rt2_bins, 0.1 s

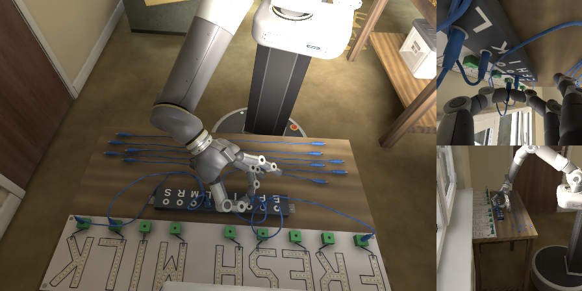R 629 49 68, 20 77 -61, -97 22 -4, 3, tips 0 -15 159, 30 94 176, 0 11 161, -30 95 176. Base. Camera 892 53 645, -54 -19 -82, -35 94 2

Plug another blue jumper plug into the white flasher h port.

0 128 128 128 128 128 128 255 128 126 130 128 126 129 128 132 132 128 126 129 128 128 128
